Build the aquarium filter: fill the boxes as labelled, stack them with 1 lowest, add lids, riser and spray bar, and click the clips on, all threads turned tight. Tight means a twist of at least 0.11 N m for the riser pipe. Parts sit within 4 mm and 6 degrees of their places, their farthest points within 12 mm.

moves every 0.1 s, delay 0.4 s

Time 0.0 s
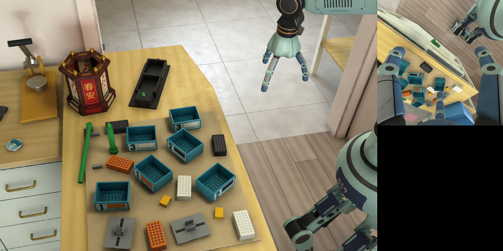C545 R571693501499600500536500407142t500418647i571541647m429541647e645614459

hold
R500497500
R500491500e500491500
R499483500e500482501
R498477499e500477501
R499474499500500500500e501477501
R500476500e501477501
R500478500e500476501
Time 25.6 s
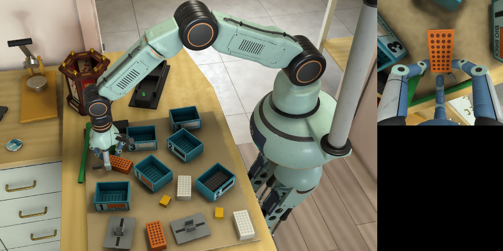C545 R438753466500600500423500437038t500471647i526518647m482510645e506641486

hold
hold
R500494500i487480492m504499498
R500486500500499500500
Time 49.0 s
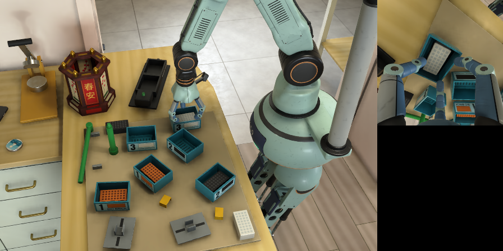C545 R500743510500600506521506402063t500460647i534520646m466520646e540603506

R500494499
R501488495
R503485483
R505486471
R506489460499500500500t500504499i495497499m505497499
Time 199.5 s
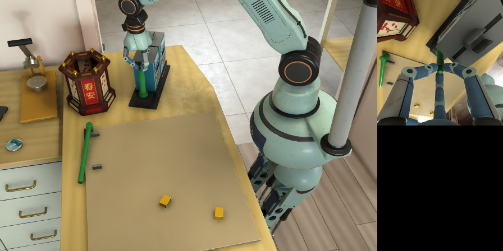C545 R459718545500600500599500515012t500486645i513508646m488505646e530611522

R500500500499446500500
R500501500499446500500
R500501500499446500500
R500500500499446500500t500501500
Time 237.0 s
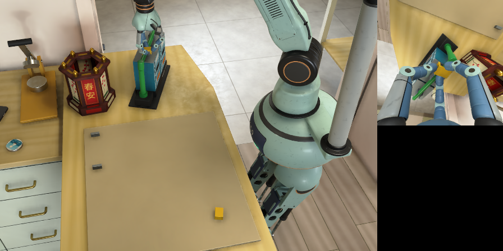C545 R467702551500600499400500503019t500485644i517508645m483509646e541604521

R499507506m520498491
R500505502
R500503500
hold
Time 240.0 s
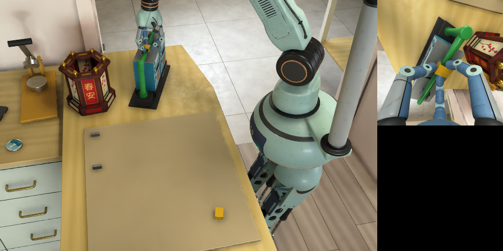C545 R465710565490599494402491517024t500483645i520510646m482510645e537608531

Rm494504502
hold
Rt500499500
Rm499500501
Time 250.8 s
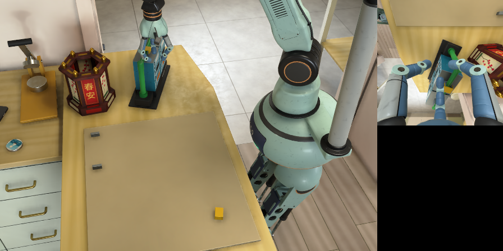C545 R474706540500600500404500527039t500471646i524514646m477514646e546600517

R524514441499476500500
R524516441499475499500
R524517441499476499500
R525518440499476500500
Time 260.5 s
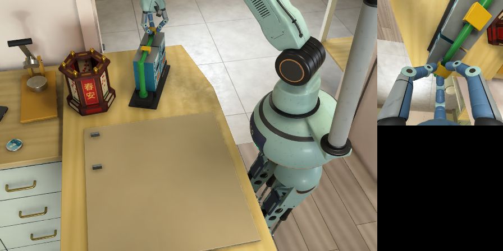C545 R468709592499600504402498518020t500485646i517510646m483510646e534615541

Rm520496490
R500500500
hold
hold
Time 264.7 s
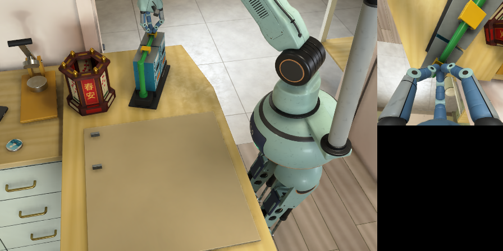C545 R466709592500600500402499518002t500491647i508505646m492505646e532617543

R500520500i499500500m500499500
Rt500504498i494496497m506496497
Rt500509496i488493493m512492493
Rt500511495i486491491m514491491
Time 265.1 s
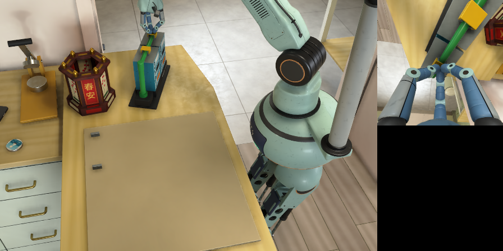C545 R466709592499600501402499518002t500491646i508505646m492505646e532617543

hold
Rt500508496i489493493m511493493
R497515501t500506498i491494495m509494495
R497512501t500505498i493495496m507495496
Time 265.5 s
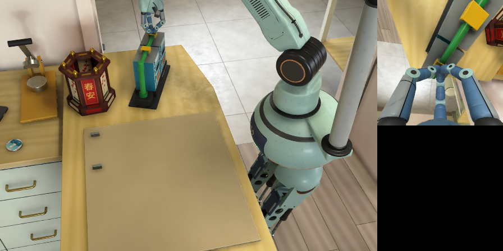C545 R467710591499600500402499518000t500493644i506504644m494504644e532618543

R498506501t500504499i494496497m506496497
R498500501t500503499
R498497500t500503499i495497497m505496497
R499495500t500503499i495497498m505497498
R500495500499498500500t500497500i501501499m499500499
R500498500498495501500t500485501i512507501m488507501
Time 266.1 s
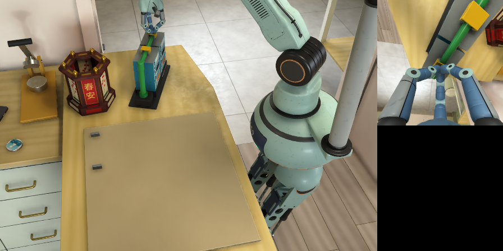C545 R467710591500600500402500518000t500493644i506504644m494504644e532618543

R500501499497492501500t500478502i519511502m480511502
R500500499496489501500t500480501i518511502m481511502
R500500499496488501500i512507501
R500500499496488501500t500496500
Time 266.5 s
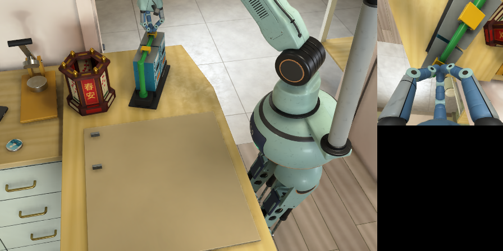C545 R466708591500600499401500517000t500492645i507504645m493504645e532617543

R500501499495488502500
R500501499495488502500
R500501499496488502500
R500500498496488502500
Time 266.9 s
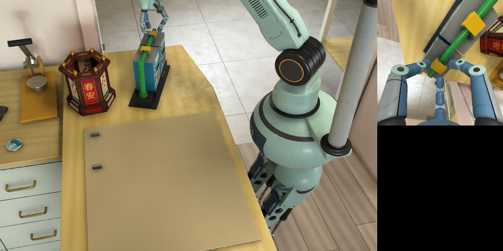C545 R466708591499600494400499502043t500469646i525515646m475515647e532618544

R500500498495489503500
R500500499495489503500
R500500500497491502500
R500501499498494501500
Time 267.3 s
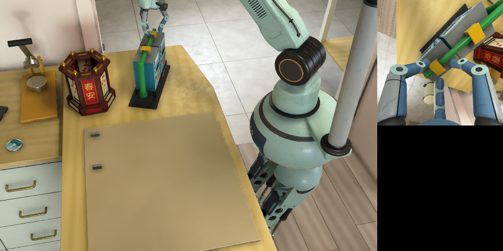C545 R466708590498599487401496484047t500468647i527516647m473516647e532620547

R500503499
R500506500
R500510500
R500511500
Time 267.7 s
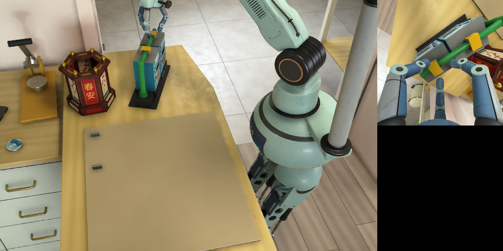C545 R466708590497598481406491468047t500468647i527516647m473516647e531621548

R500510500
R500508500t500505500i496497500m504498500
R500506500i496498501
R500506500500500500500t500505500i492496501m504498500
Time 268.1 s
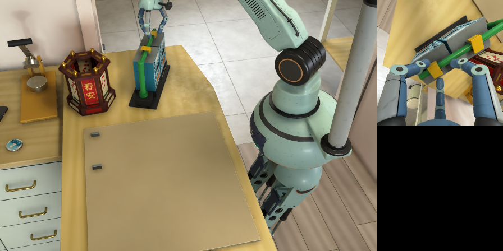C545 R466710589497598479406490466047t500468647i527516647m473516647e531622549

R500507500t500505500i497498501m504497500
Rt500501500i496498500m504497500
R500508501i495497500m501500500
Ri496497500
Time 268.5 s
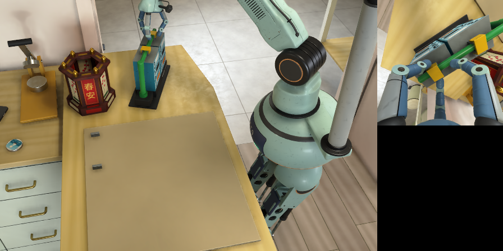C545 R466712589496598479406489466042t500472647i527515646m475514647e530623550

Ri496498500
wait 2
R500507501502500499500
R500507500503500499500t500504498i497498499m504497498
R500507500504500499500t500507498i493496498m508495497
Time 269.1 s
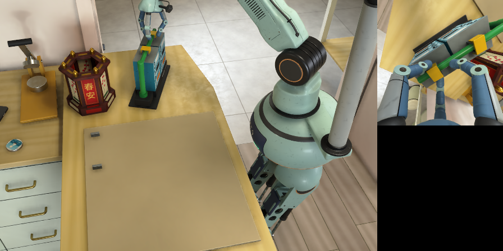C545 R466712589496597478406489467040t500473647i526515646m477514647e530623550

R500507500506500499500
R500506500508500498500
R500506500510500498500
R499506500512500498500i494496500
R500507500511500498500
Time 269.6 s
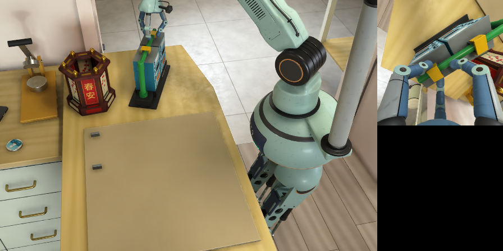C545 R466712589496598481406490466038t500475646i526516645m478513646e530622549

R500507501509500498500
R500508502506500498500
hold
R500508502503500499500i499499503m506494497
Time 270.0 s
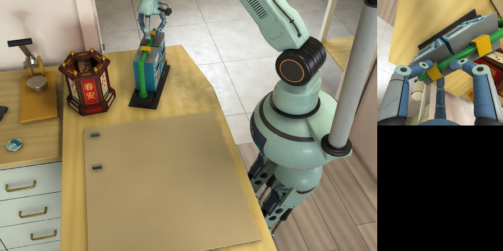C545 R466712588498600493406496466037t500474647i525515643m479513647e531619545

Ri502502504
Ri505503505m506493497
Ri507505505m505493497
Ri507504505
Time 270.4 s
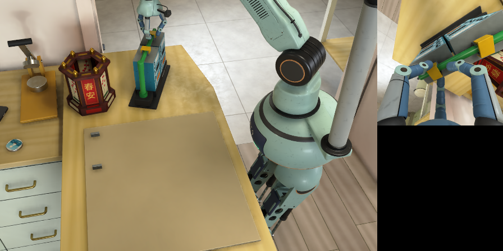C545 R466712588499600498406498465032t500475647i519511641m479514646e531618543

R500506501t500502499i503502502m502497499
R500505501t500499500i501500500m499500500
R500504502t500497500i502501501m498501500
R500502502t500496500i504503501m496502500
R500498501
R500494500t500498500i504503502
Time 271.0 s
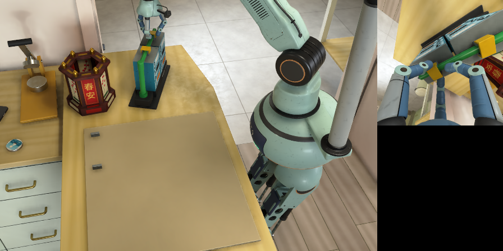C545 R466712588499600499406499465030t500475647i516509640m479514646e531618542

R500491500t500498500i504502502
R501491500i503501503m498500500
R501495501i504502504
R500499501i504502504
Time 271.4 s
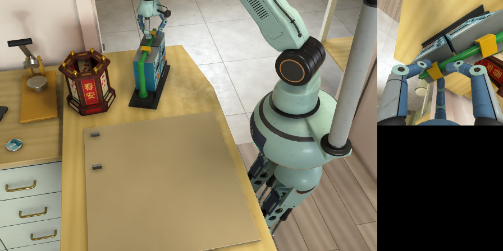C545 R466712589500600500406500465037t500471647i519511641m476516646e531617542

Ri504502502
Ri503501501
Ri502501501
R500498500
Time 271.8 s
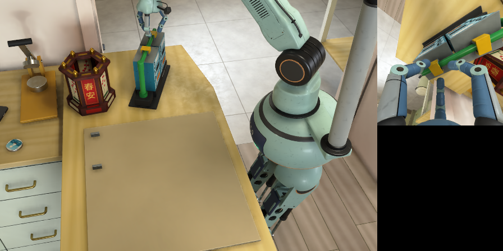C545 R466709589500600500406500465043t500469647i523513645m474516646e532616541

R500494500t500498499i502502500m498501500
R500488500t500488500i510506500m489505500
R500482500i510506500
R501476499m492504500
R502471499
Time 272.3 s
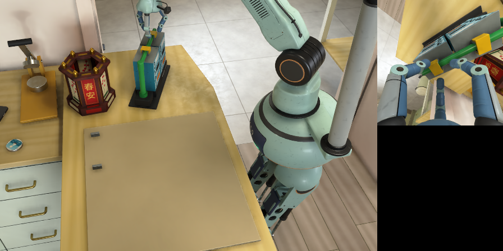C545 R466708589500600500406500465046t500469647i527515647m473516646e532616541

R507470496
R512472493
R517476489
R521480487
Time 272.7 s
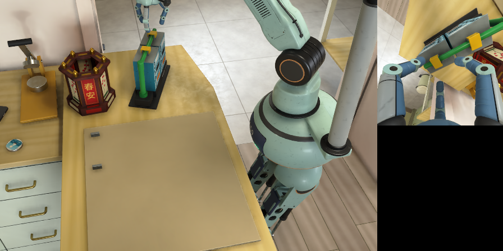C545 R466699589500600500406500465068t500458647i536521647m463521647e534614540

R523482486
R523484486
R521486487
R518488488
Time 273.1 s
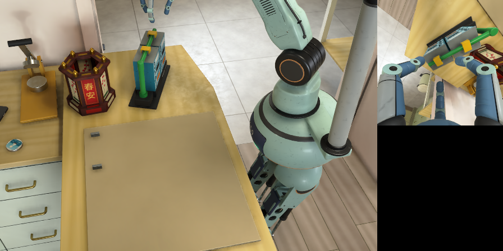C545 R472688585499600500406500465069t500457647i537521647m463521647e540608536

R513491491
R508495495
R504498498
hold
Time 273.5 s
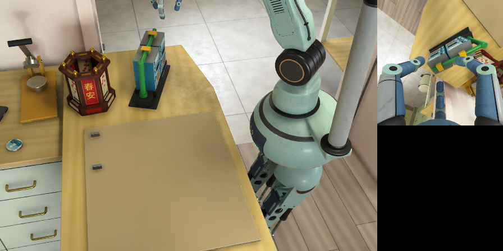C545 R482681579499600500406499465069t500457647i537521647m463521647e549601529

hold
R500500500
hold
hold
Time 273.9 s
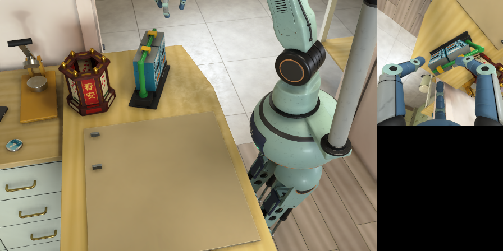C545 R485679577500600500406500465069t500457647i537521647m463521647e553599526

hold
hold
hold
hold
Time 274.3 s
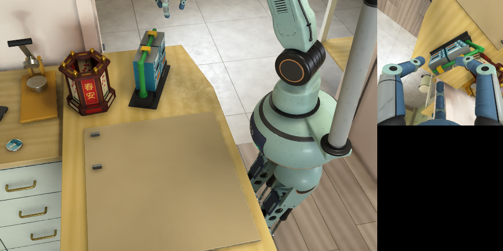C545 R485679577500600500406500465069t500457647i537521647m463521647e553599526

hold
hold
hold
hold
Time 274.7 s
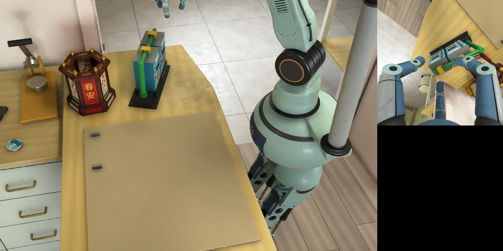C545 R485679577500600500406500465069t500457647i537521647m463521647e553599526

done
